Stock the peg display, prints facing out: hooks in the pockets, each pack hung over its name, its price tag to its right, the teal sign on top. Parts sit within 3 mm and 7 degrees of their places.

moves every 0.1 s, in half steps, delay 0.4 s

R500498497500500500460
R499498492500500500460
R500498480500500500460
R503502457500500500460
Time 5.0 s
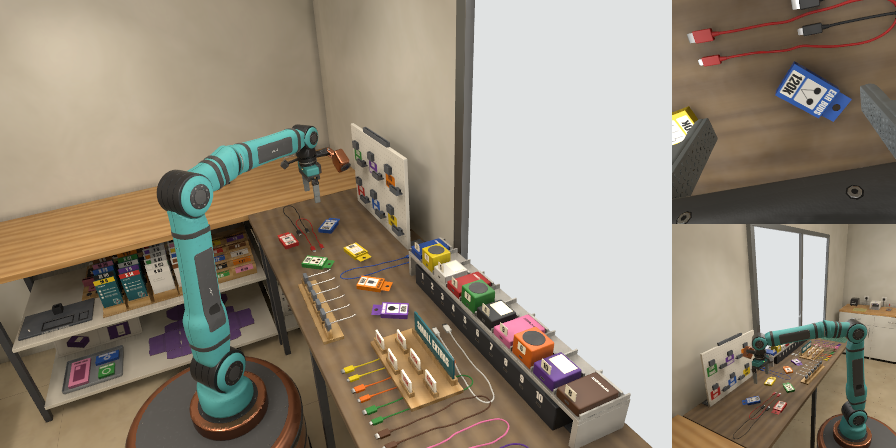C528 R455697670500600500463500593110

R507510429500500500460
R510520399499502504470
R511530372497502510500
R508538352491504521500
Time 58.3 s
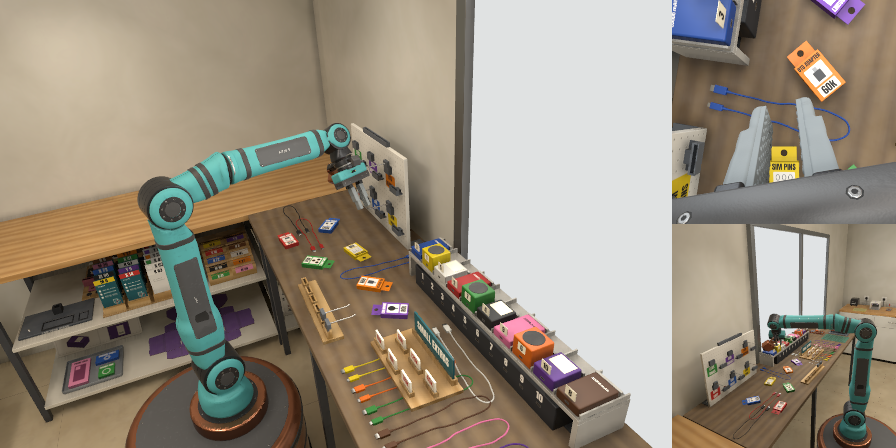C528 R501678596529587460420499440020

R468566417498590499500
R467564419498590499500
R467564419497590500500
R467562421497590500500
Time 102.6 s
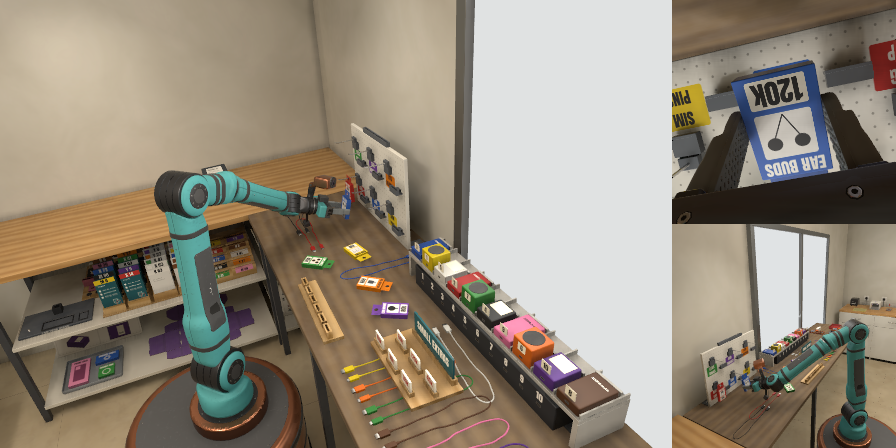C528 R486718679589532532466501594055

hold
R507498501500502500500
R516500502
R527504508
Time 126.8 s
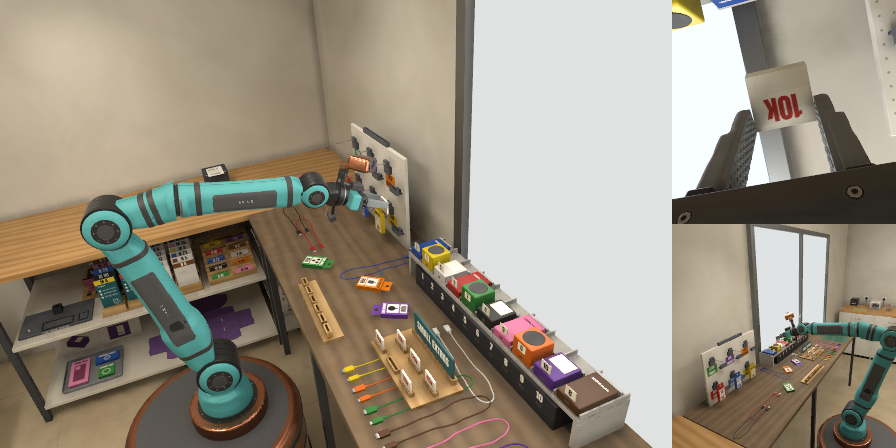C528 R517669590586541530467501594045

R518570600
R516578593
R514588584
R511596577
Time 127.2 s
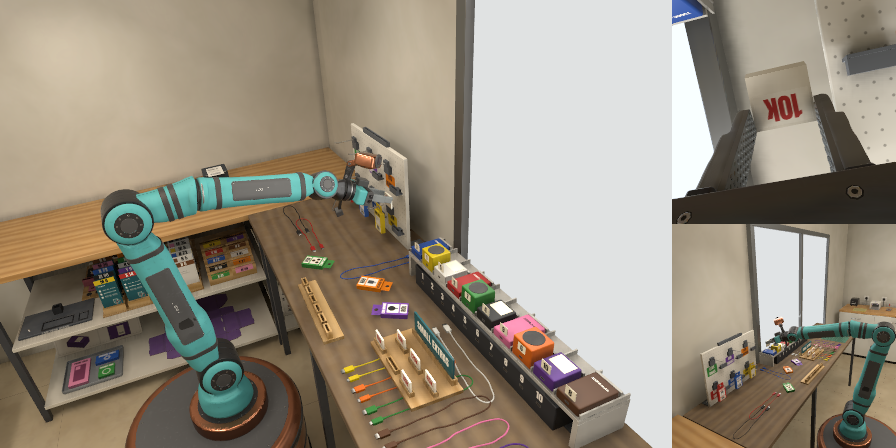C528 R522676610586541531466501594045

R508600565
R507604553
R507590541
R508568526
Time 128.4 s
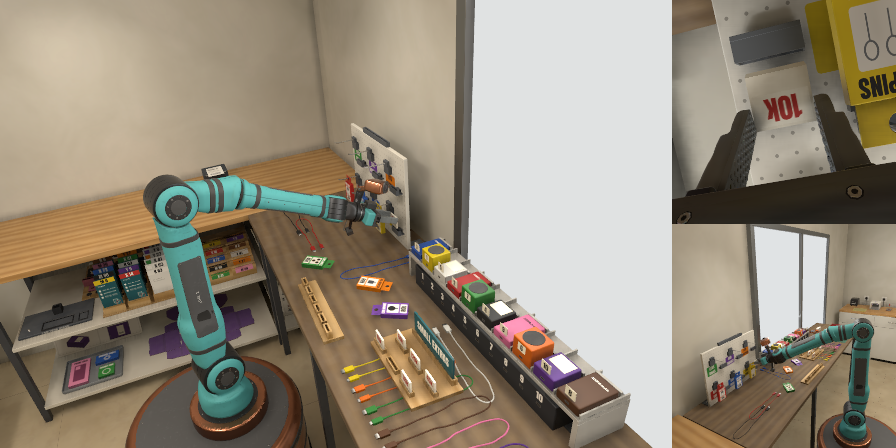C528 R527709635586541531466500594045

R498496496
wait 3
R506502499500500497500
R510510500
R510518500
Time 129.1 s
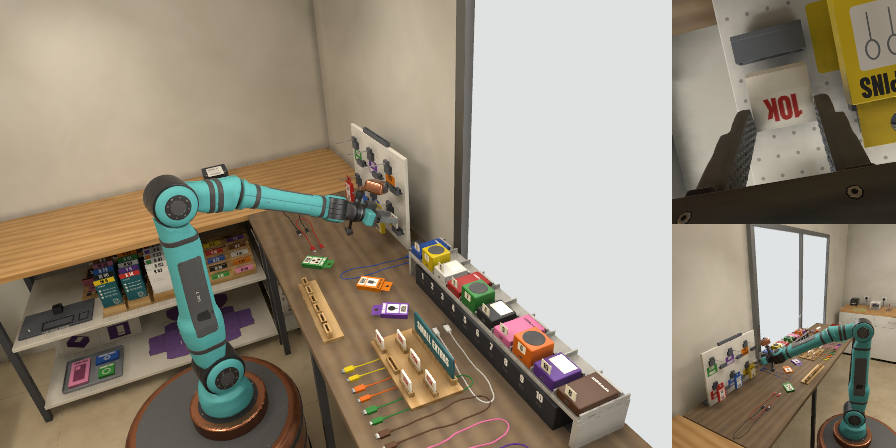C528 R527708634586541531466500594045

R506526499
R500526500
R498526499
R498518499
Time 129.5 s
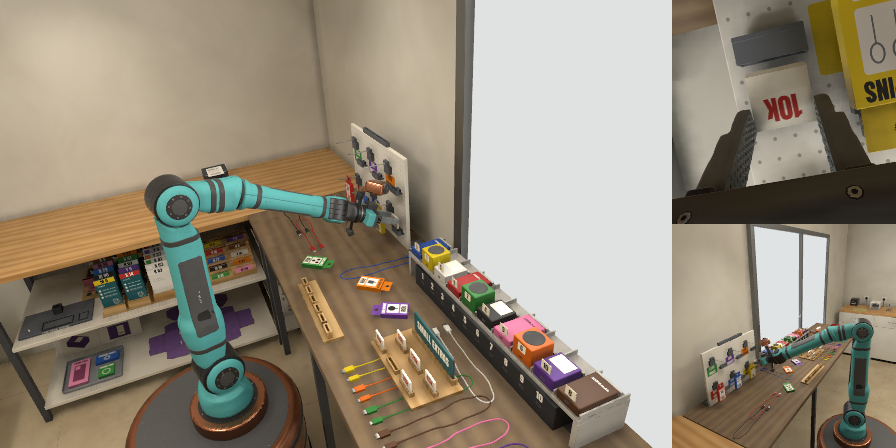C528 R528709634586540531466500594045

hold
hold
hold
hold
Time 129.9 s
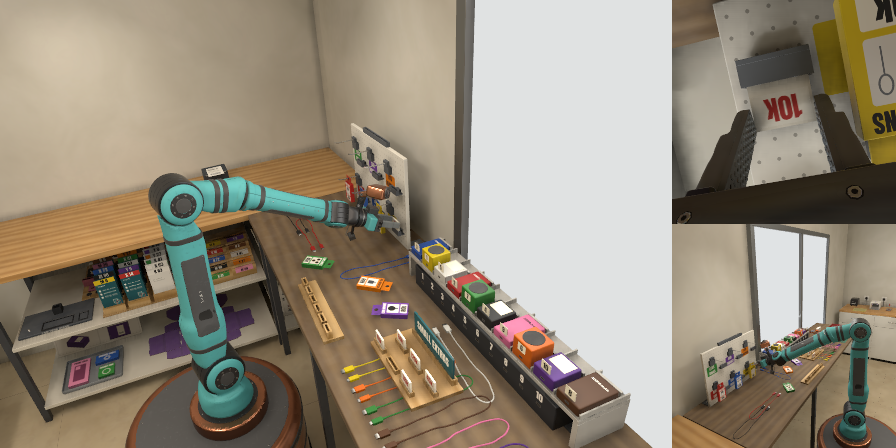C528 R529714634586540531466500594045

R498496499500500500510
R498496499500500500506
hold
R498498499
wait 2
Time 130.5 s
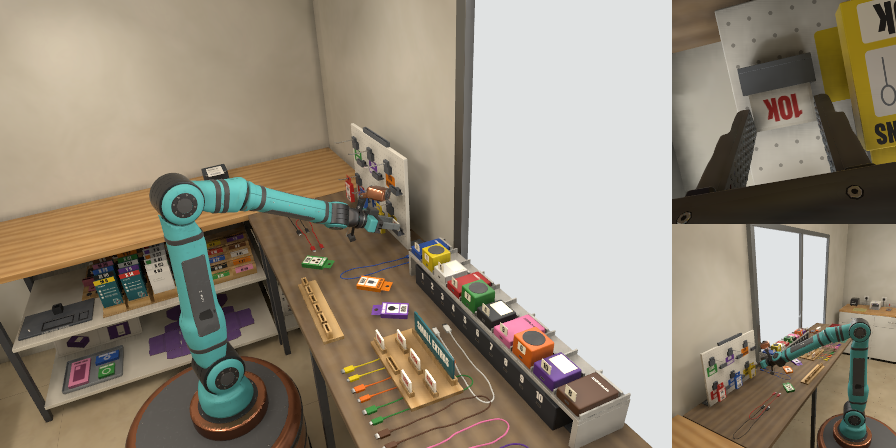C528 R529715634586540531466500594045

hold
hold
R488492496
R477486490
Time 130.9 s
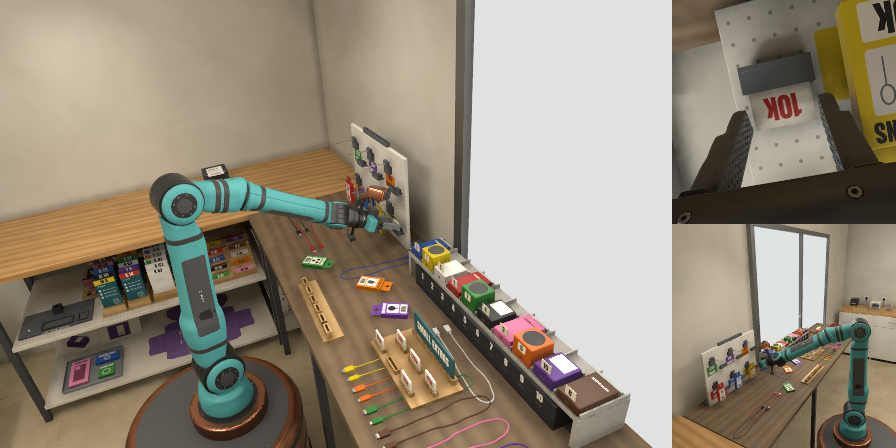C528 R529715634586540531466500594051

R462480483
R456474479
R460466464500502500500
R467460444500506500500
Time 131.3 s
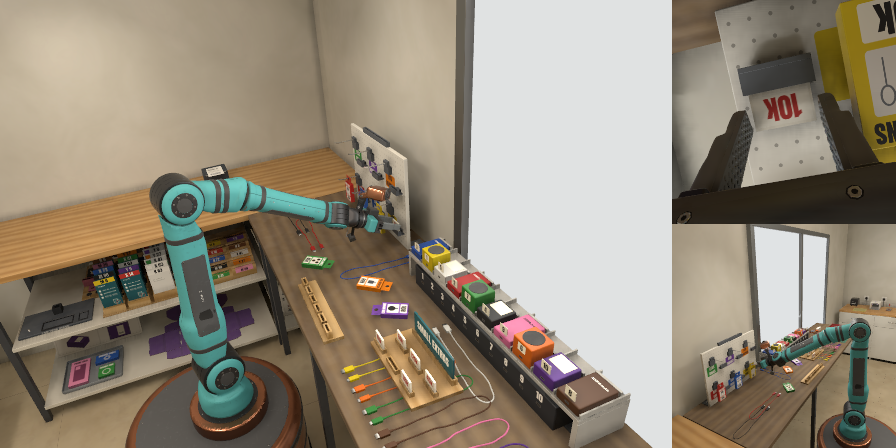C528 R529715634586540531466500594051

R479452410500518500500
R486450381500534503500
R493454358499552507500
R495466350498568516500
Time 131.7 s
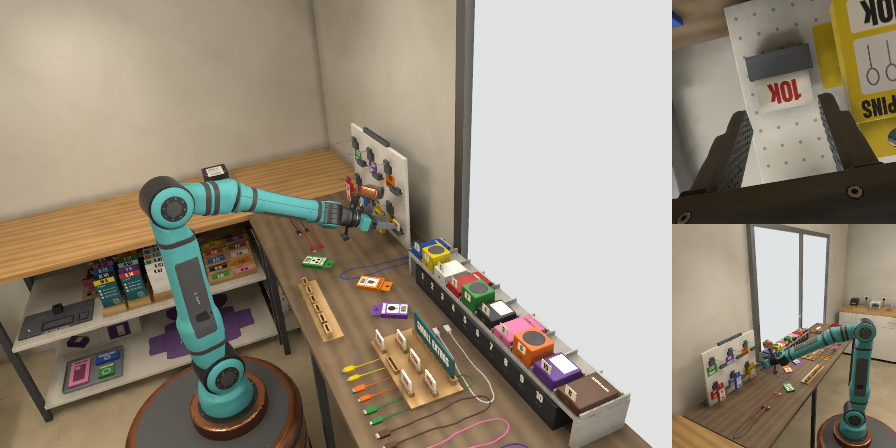C528 R523711631586540531466500594051

R495478352498576526500
R494488361501582534500
R490496369507582541500
R489500377511580544500
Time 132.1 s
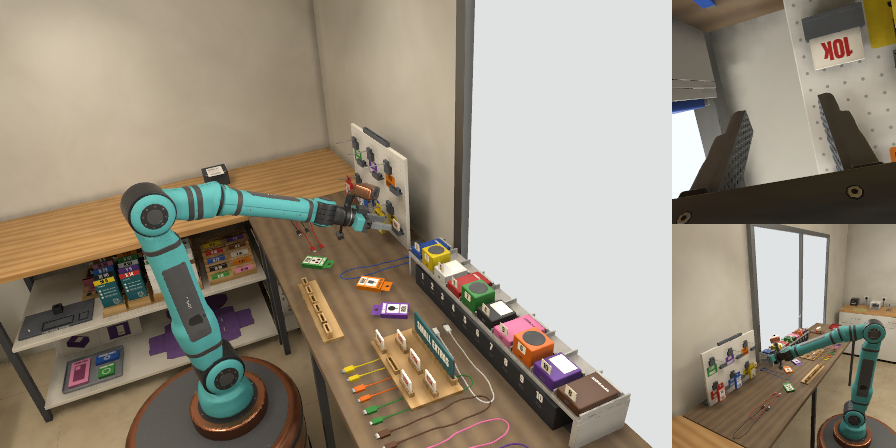C528 R520704615590541518480500598051

R487502383517578546500
R487502386522578547500
R487504389527578544500
R488504392529578540500
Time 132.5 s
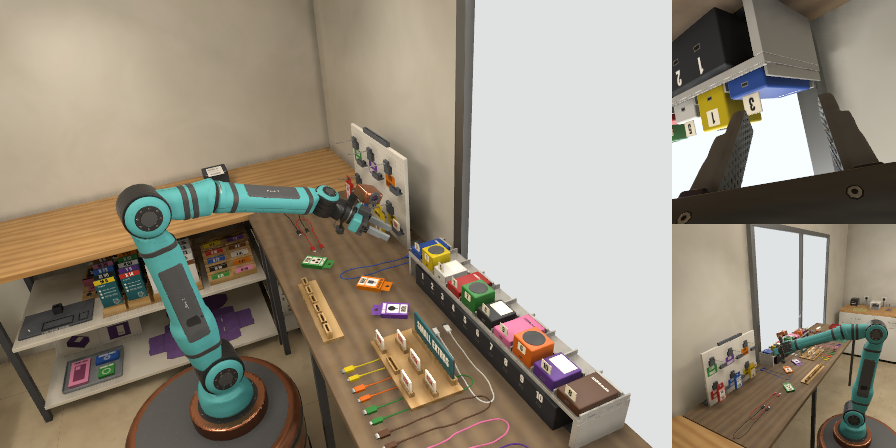C528 R520701593582554482522499598051

R488506395535578537500
R488506397538578532500
R492508400542578527500
R493508401543578523500
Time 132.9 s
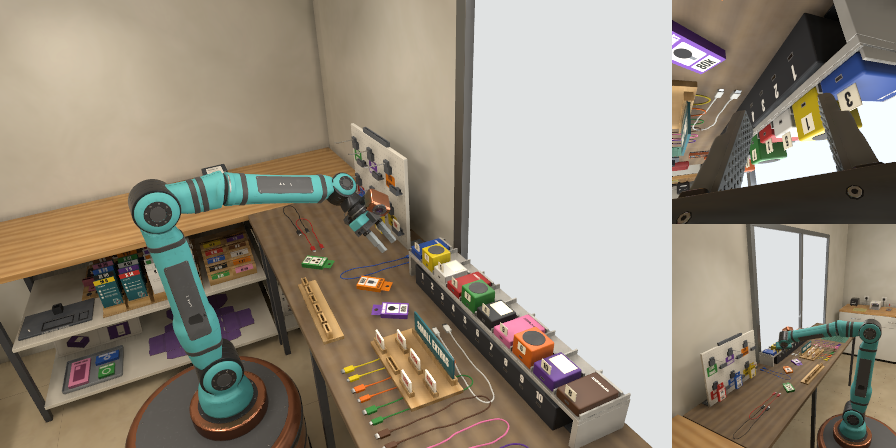C528 R518702574554575461560499580051

R495508402545578517500
R496508404547576514500
R498508405548576507500
R501510407549576502500
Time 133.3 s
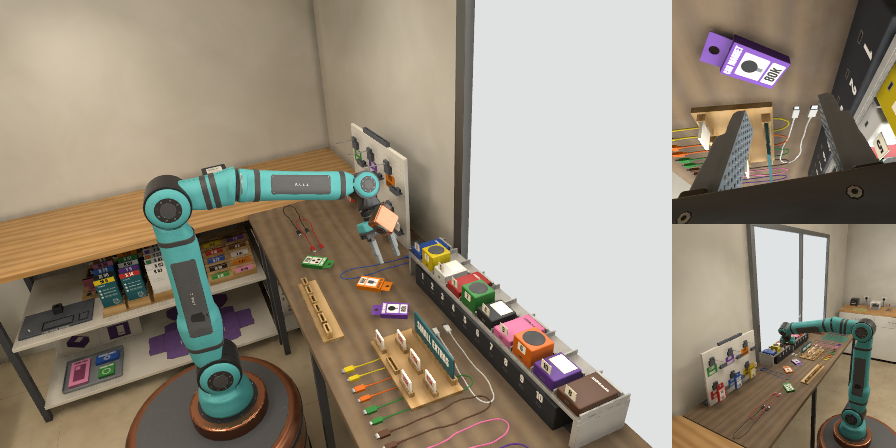C528 R516703558522590463588499548051

R503510408548576497500
R504508410547576491500
R507508409547576486500
R508508408545574481500
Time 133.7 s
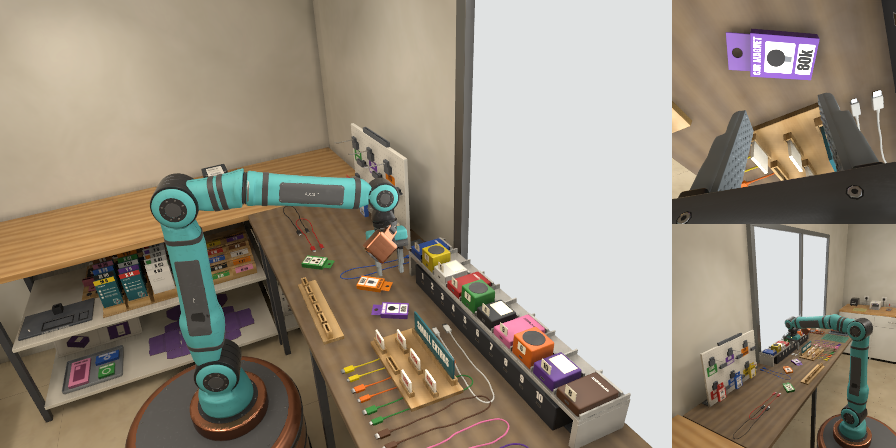C528 R516705543502599483600499507051

R509510406542574475500
R512510403540574471500
R512510400537576465500
R511512395534574463500
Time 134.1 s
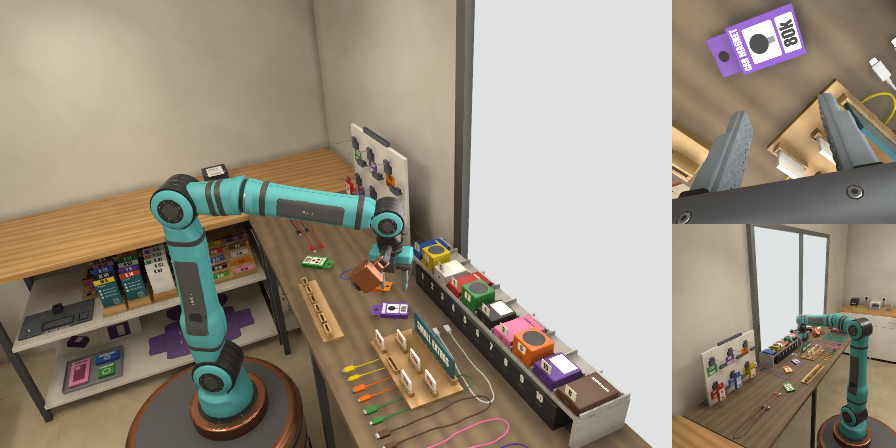C528 R517707528504599510594500465051

R509514383529570462500
R506518371525566461500
R503524368517552468500
R499530378510538475500
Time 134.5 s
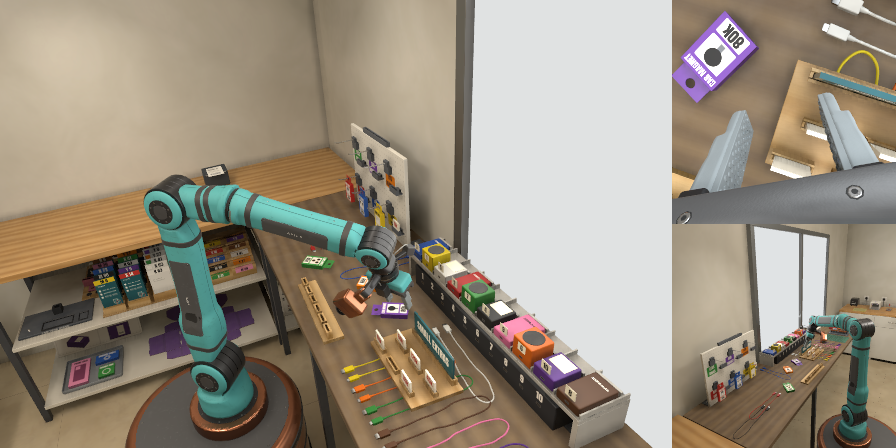C528 R519709513526593527572500431051

R497532409504522485500
R498530440501512493500
R498520470
hold
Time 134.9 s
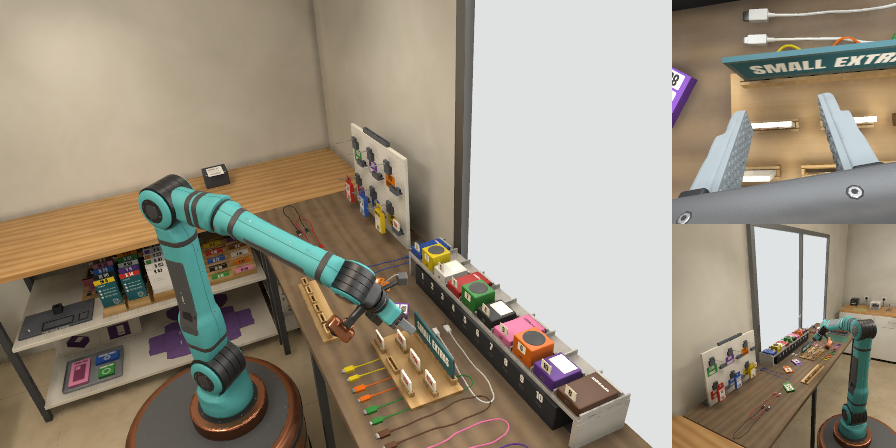C528 R520712494554580526542501409051

hold
hold
R499498502
hold
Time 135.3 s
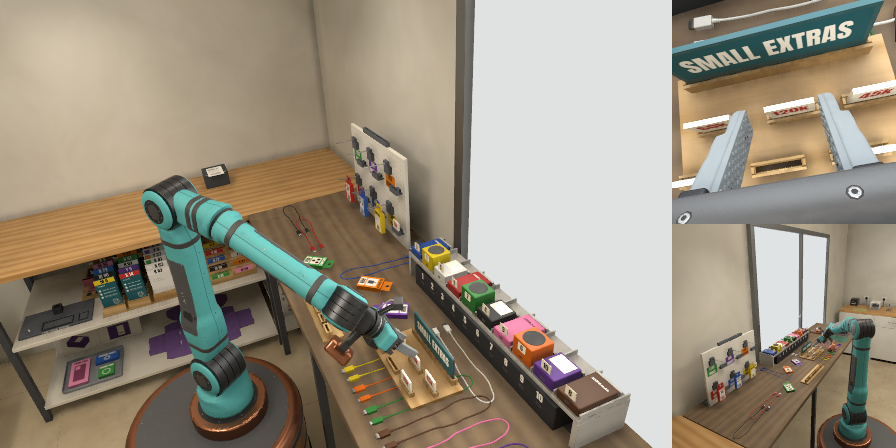C528 R520717481562576522533501405051

hold
hold
R498498503
R496498505
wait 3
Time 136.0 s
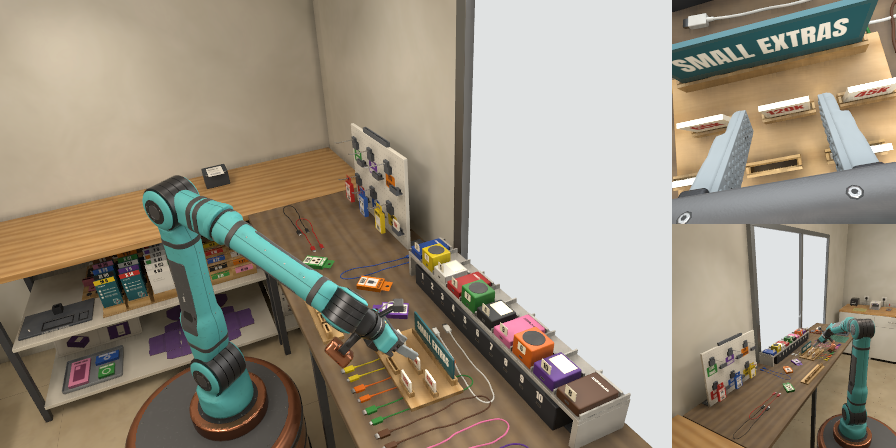C528 R520718481562576521532500405051

R502506501501500498508
R505518504
R511534506500500497500
R515546507
R515546507
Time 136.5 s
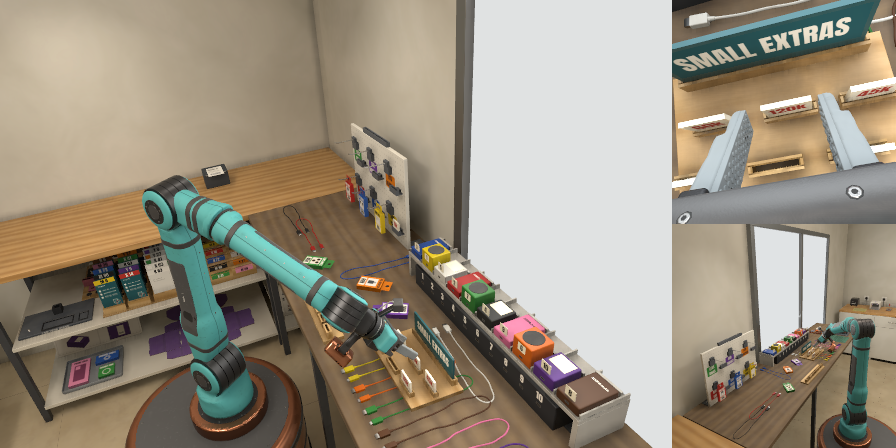C528 R520718481562576521532500405051

R512540507
R506522505
hold
hold
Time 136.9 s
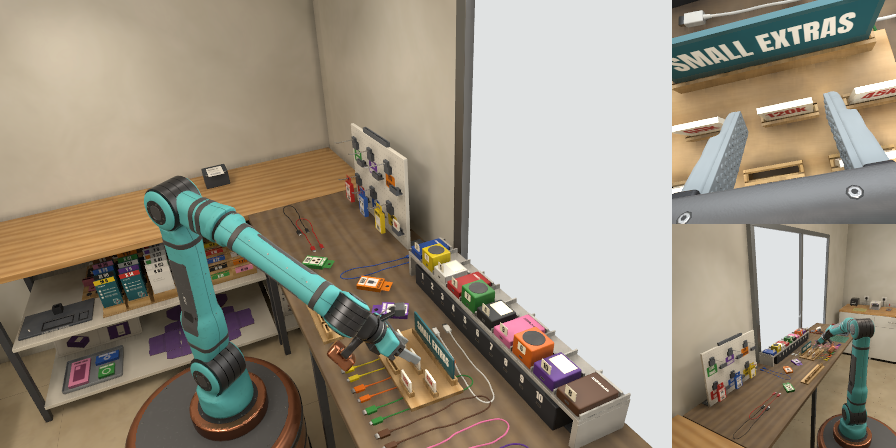C528 R522722482562575521532500405059

hold
R497498500500500500482
hold
hold
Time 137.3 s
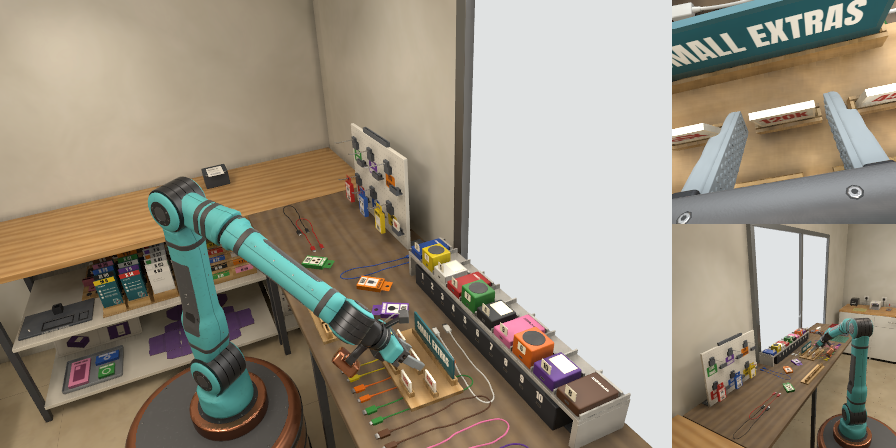C528 R524728482563575521532500405059

hold
hold
R499498502500500500494
hold
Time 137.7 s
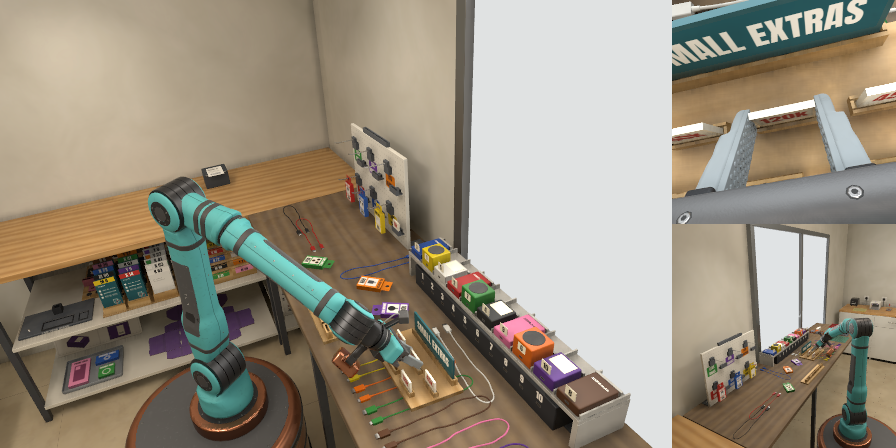C528 R524728482562575521532500405045

hold
R499484502
R497470500
R493446502
R484426505500498500500
R457412520500490500500
R426406536500478500500
R395414558500460500500
R376426576500442500500
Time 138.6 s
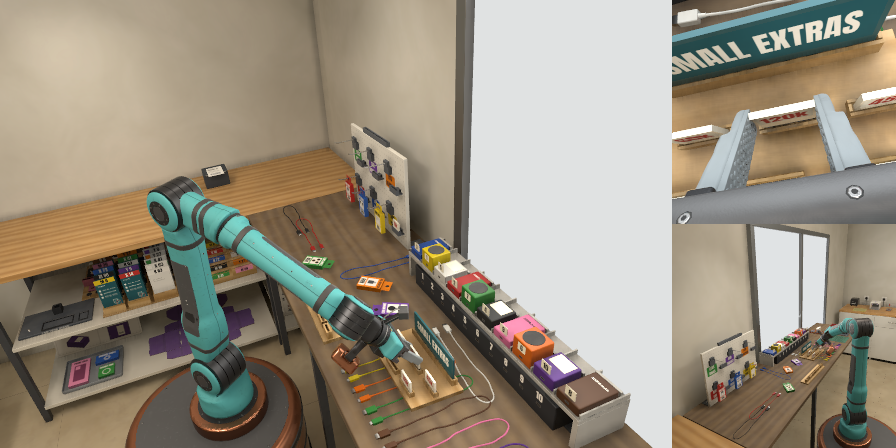C528 R524723482562575521532500405045

R370448586500428500500
R377464590500418500500
R389478588500412500500
R398484583502408501500
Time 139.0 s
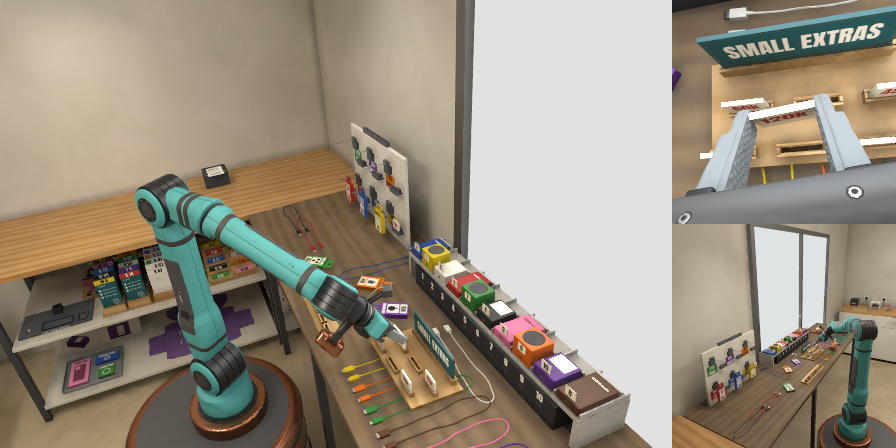C528 R512709488559575529545500410045

R406490579502408501500
R411494575502408501500
R415498573502408501500
R418500573502408501500
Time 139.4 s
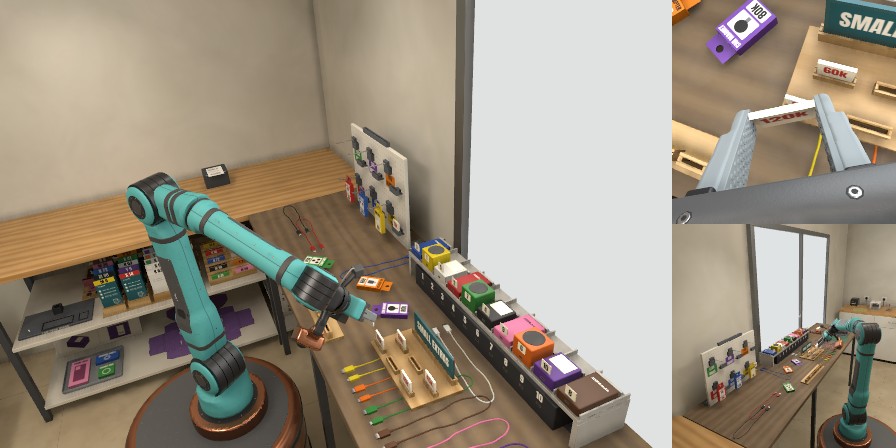C528 R493704502541576551578499438045

R421502573502408501500
R424504572502408501500
R425506574502408501500
R428508573502408501500
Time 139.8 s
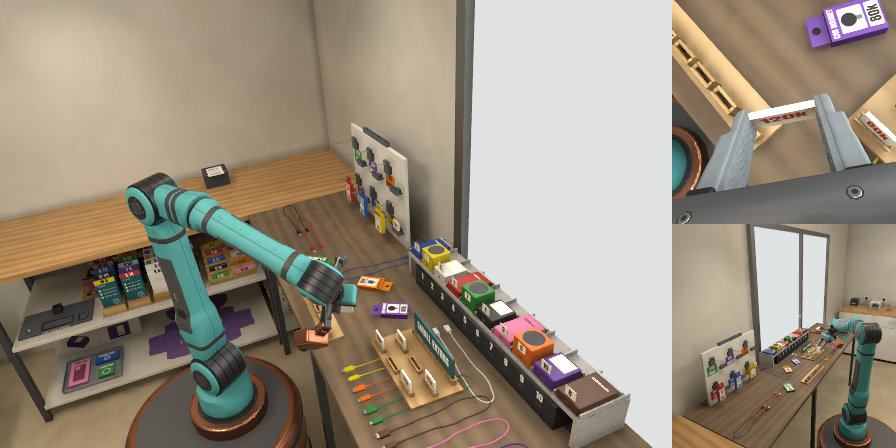C528 R480703514512576564599499483045

R432510574502410501500
R436510572502410501500
R441510573500410500500
R445510571500410500500
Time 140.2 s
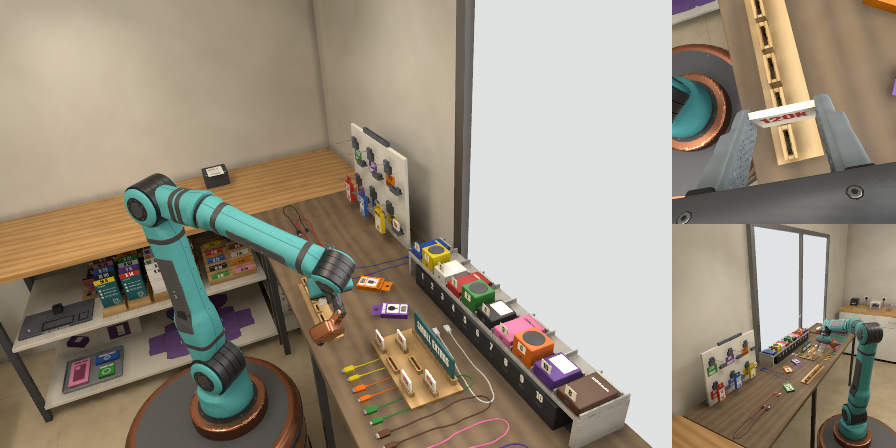C528 R468704526479576562595500533045

R448512571500412500500
R452512572502412501500
R458514571502412501500
R462514572500412500500
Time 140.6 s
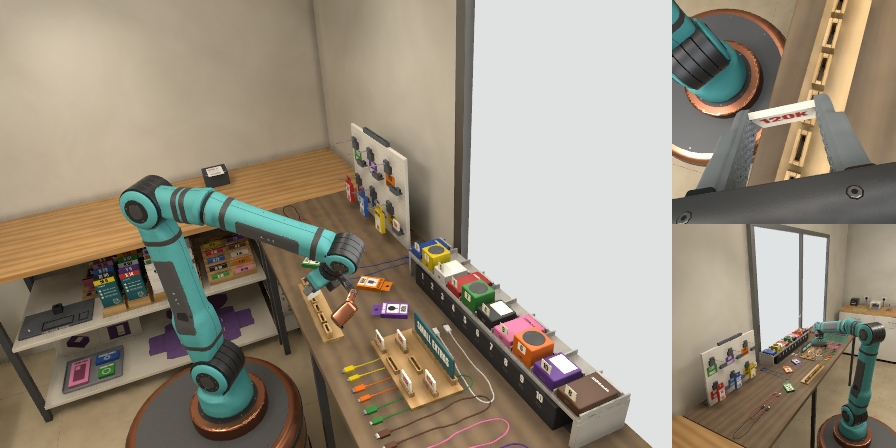C528 R458706537451575544567500574045

R468514574500412500500
R472514575501412498500
R478514577503412500500
R483514578502412501500
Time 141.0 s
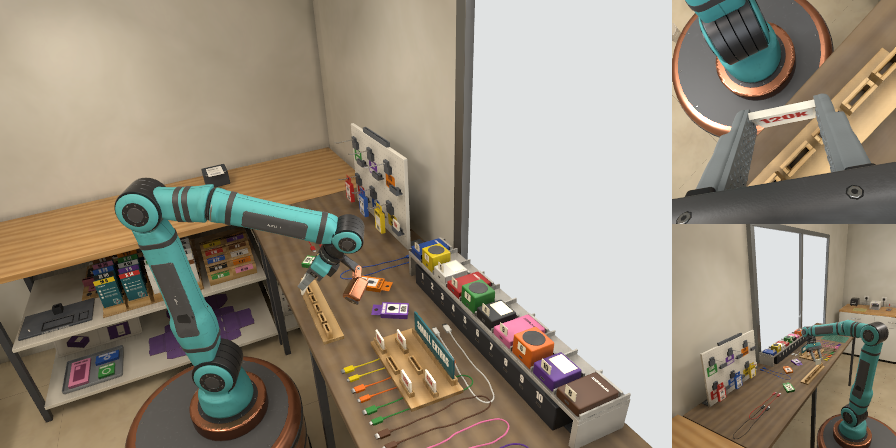C528 R451708549436575515523500597045

R487514579500412500500
R492514579500412500500
R498514582500412500500
R504512584502412501500
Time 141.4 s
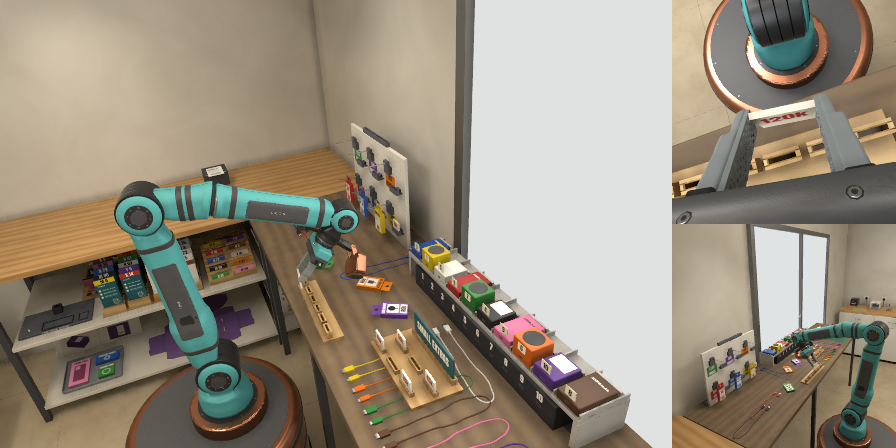C528 R447711561437575483474500597045

R509512586502412501500
R514512587503412500500
R518512587501412498500
R523510588501412498500
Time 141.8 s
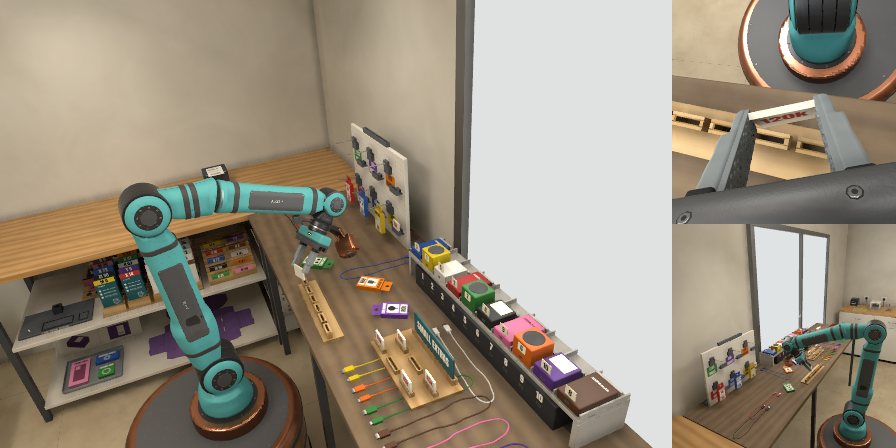C528 R446713573452575454431500572045

R527508589500412500500
R531506590500412500500
R536504591500412500500
R539504593503412500500
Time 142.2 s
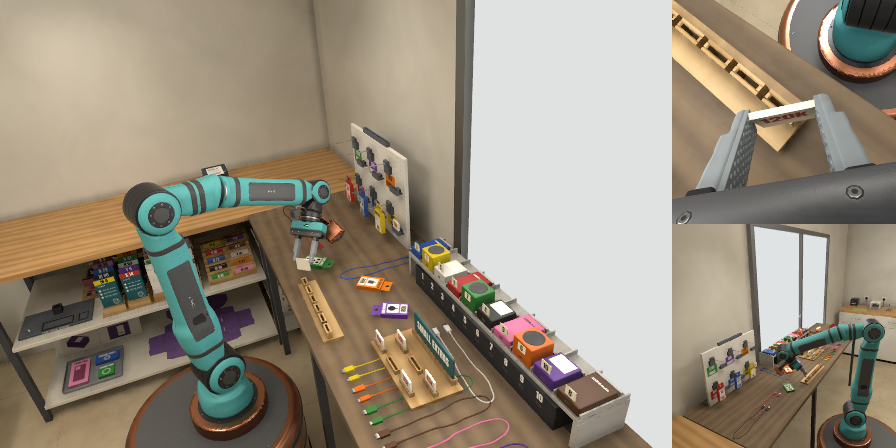C528 R448715587480575437405500531045

R543502594503410500500
R548500595503410500500
R551496595501410498500
R555494593501410498500
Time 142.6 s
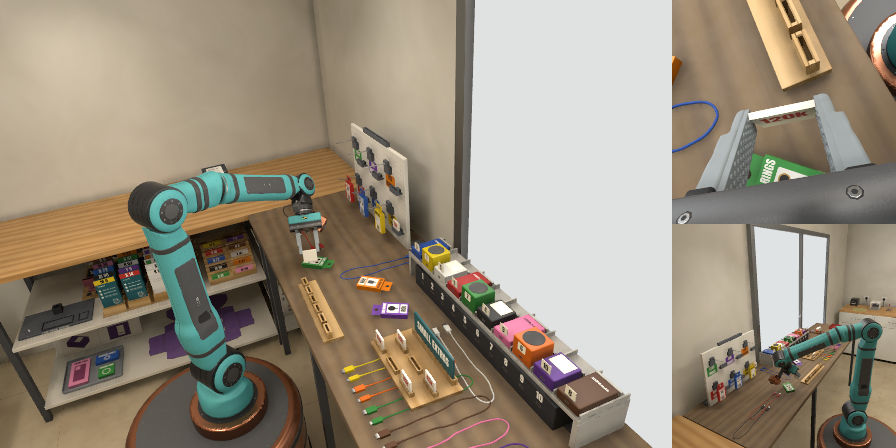C528 R453716602512575434402499482045

R556494591501410498500
R559492591503410500500
R560490592503410500500
R566486594503410500500
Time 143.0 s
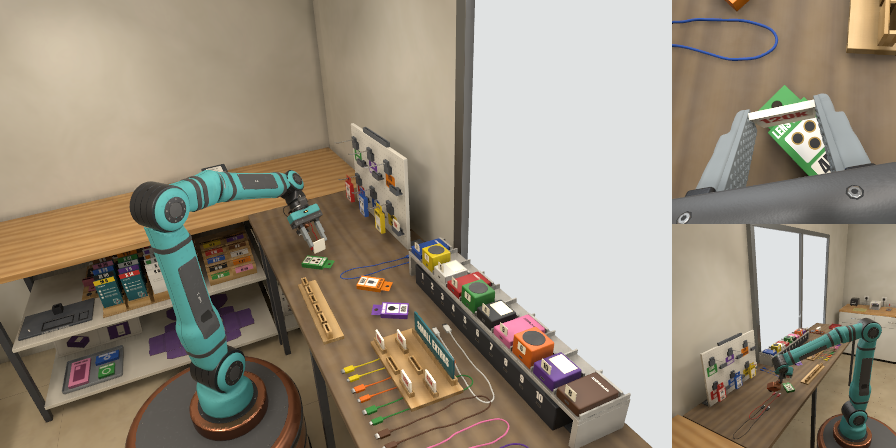C528 R461717617541575448422499437045

R574484598501410498500
R583480602501412498500
R598476609501416498500
R613470613503422500500
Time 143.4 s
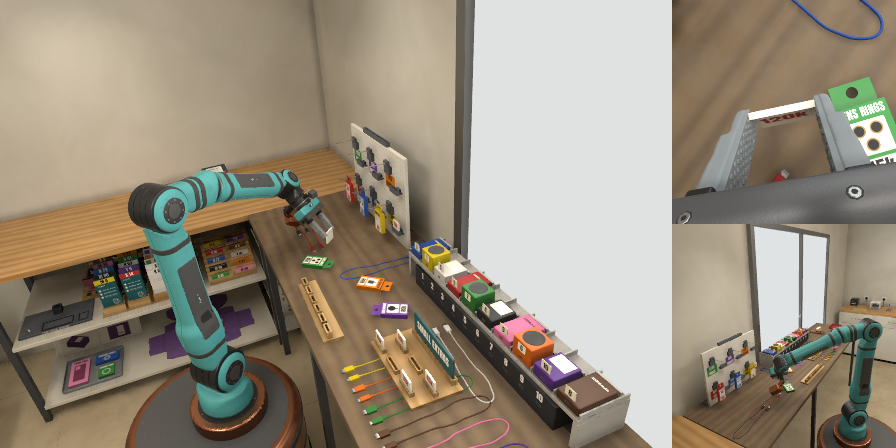C528 R470716632560575474461499408045

R626466608503438500500
R636466598503454500500
R634472581502474497500
R622482564
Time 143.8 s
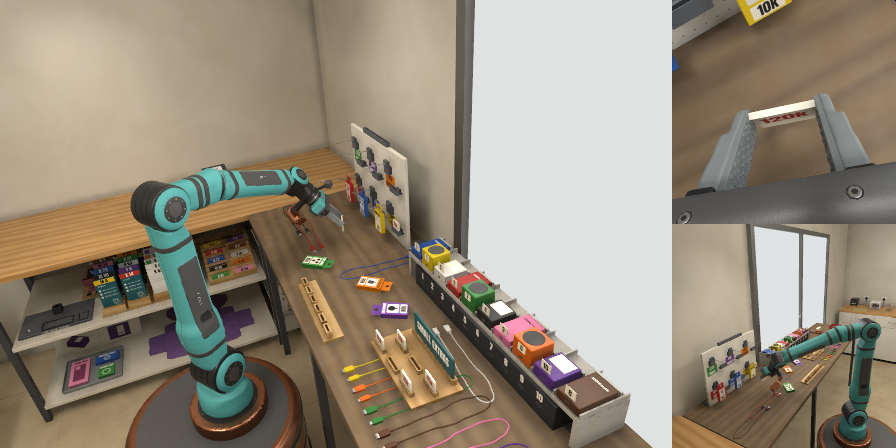C528 R483713649565576505509499400045

R594494542
R566500526
R535502510
R516500502
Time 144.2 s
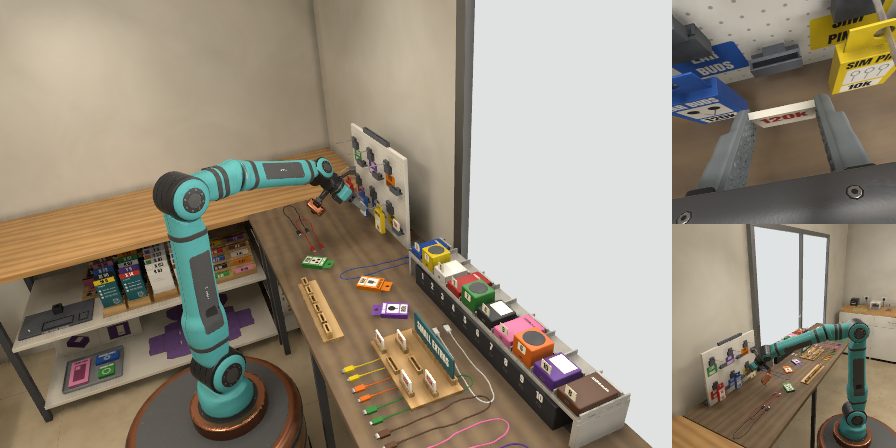C528 R504709665562576521533499406045

hold
hold
hold
hold
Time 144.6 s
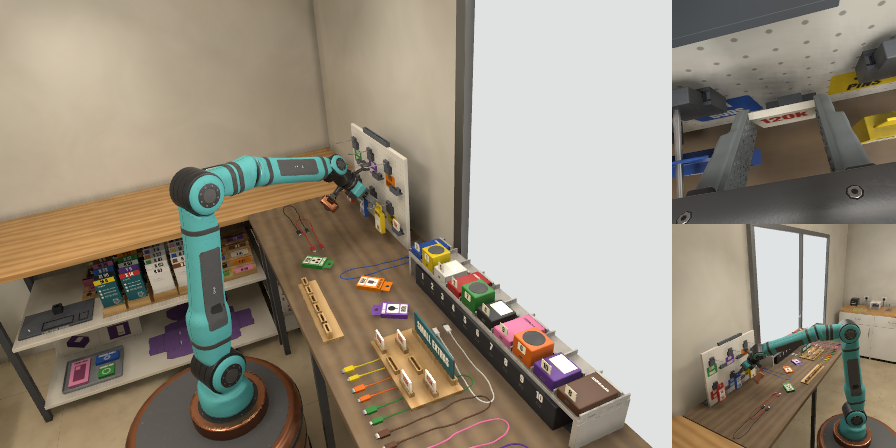C528 R514709670562575522534499406045

hold
R501498496
R501496493
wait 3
R498498499
hold
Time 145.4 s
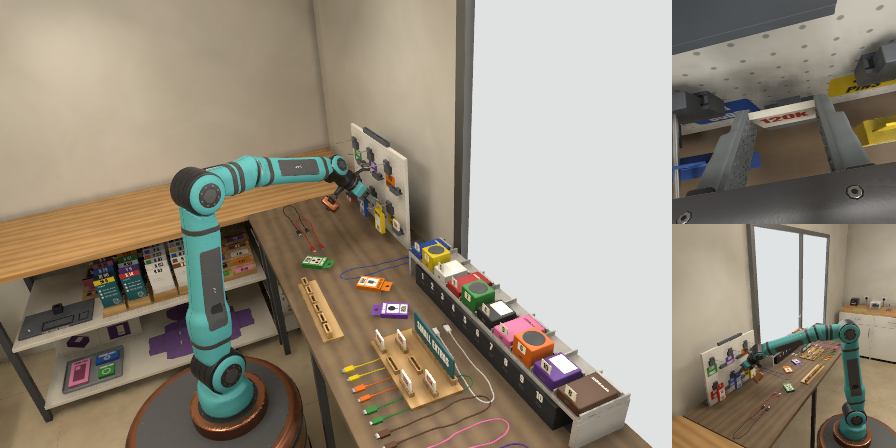C528 R515710670562575522534500406045

R501500498
R507504501500498503500
R510512500
R507522501
R503526500
R500528500
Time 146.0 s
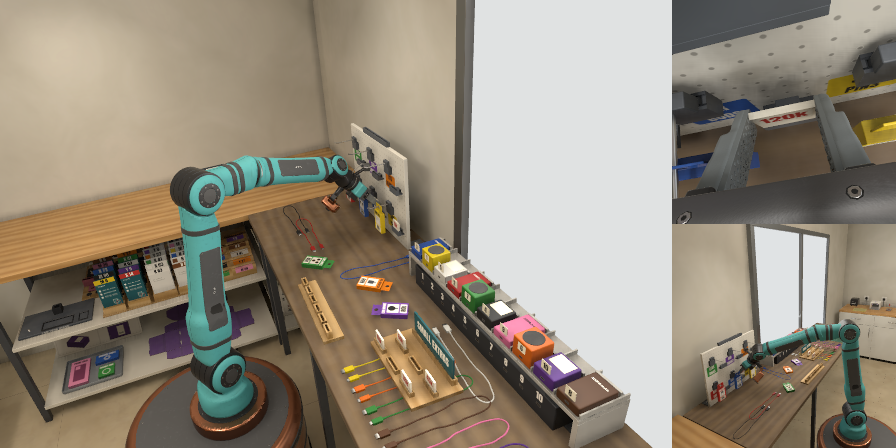C528 R515710669562575522534500406045

R498522499
hold
hold
hold
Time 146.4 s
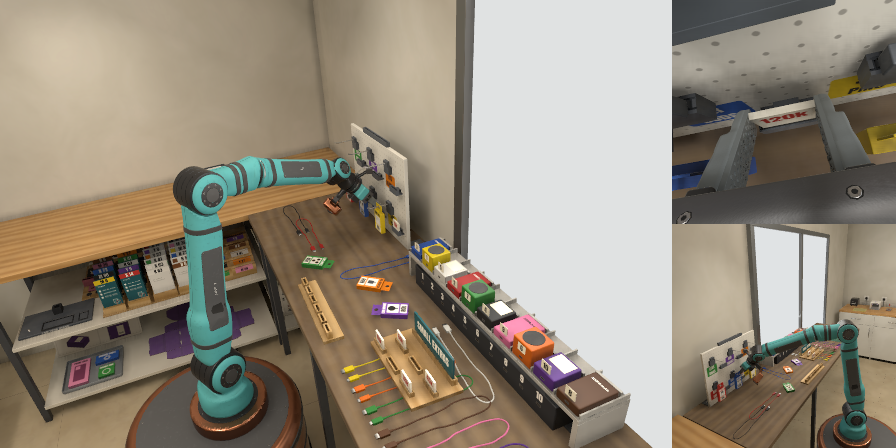C528 R516713670561576523535500406045

hold
R500498497500500500510
R500498497500500500506
hold
hold
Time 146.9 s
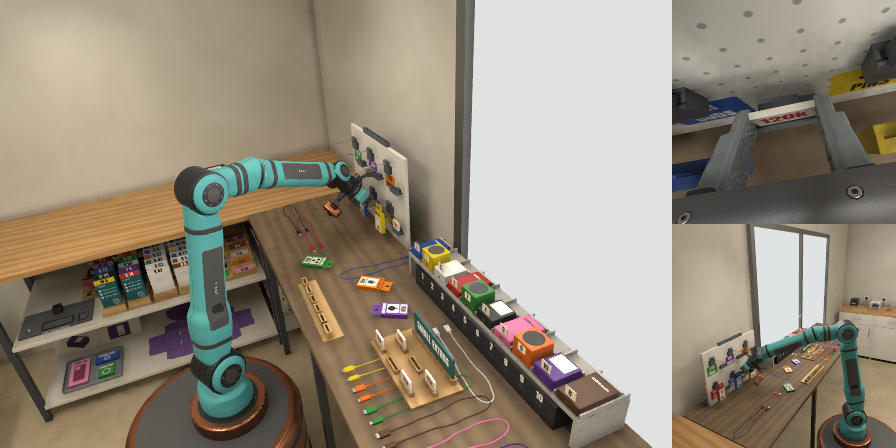C528 R516716670561576523535500406045

hold
hold
R491486495
R481474492
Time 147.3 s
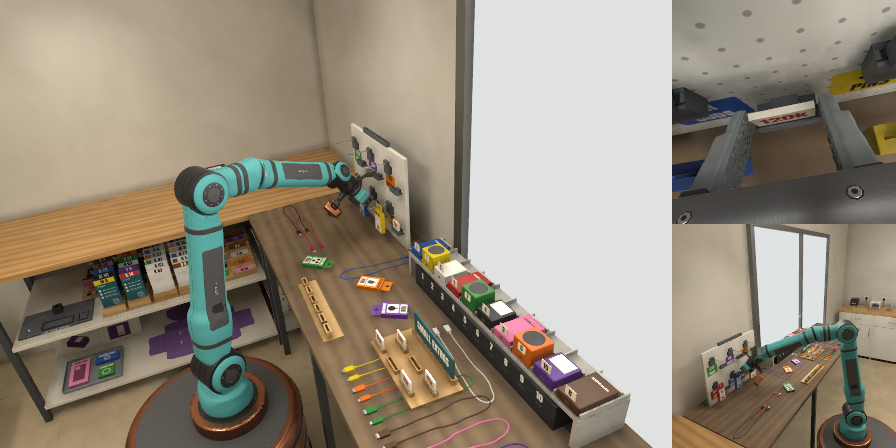C528 R516716670561576522535500406051

R464454485
R451438475
R434424454
R421416432500502500500
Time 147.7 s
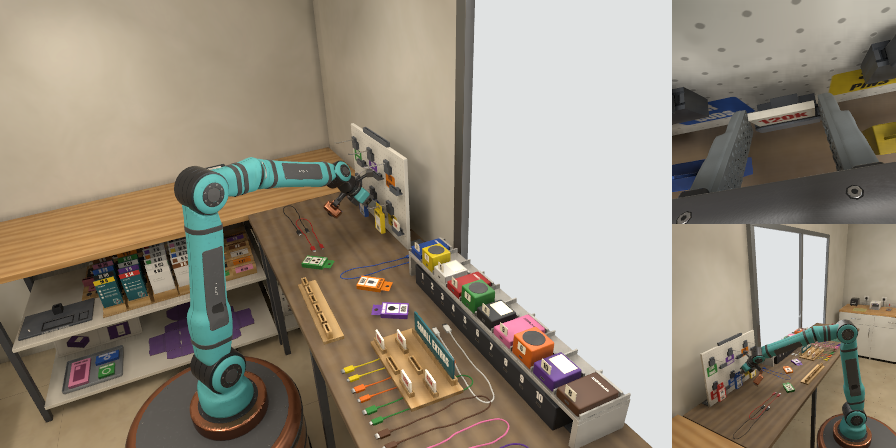C528 R516716670561576522535500406051

R413420403500512500500
R411428380500526500500
R414444363500546500500
R419458354500562500500
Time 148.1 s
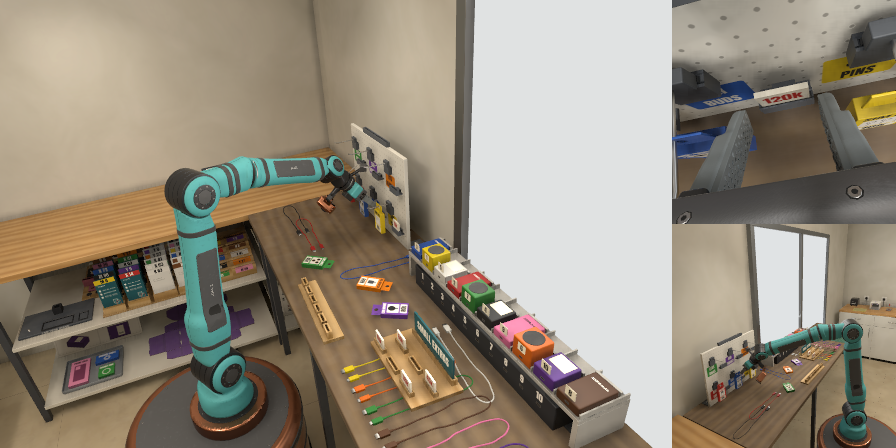C528 R509708667561576523535500406051

R429474356500576500500
R438484364500586500500
R444494376499590502500
R450498385499592502500
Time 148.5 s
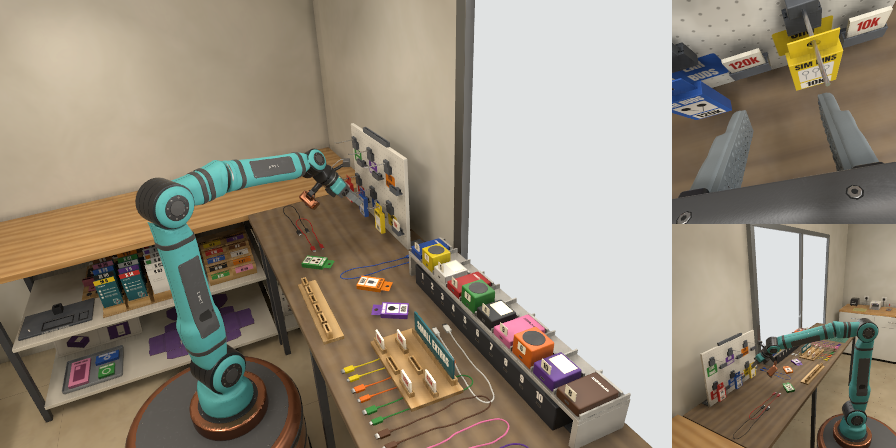C528 R496696650564576516524500403051

R451500394499592502500
R454504399498592499500
R453506403498592499500
R453510403498592499500
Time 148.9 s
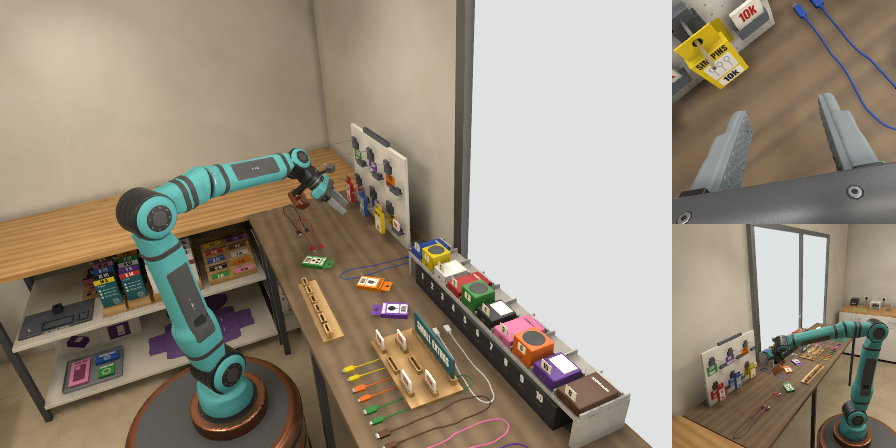C528 R485693628564576488481501402051

R454510406499592502500
R454512406499592502500
R454516409499592502500
R456518410499592502500
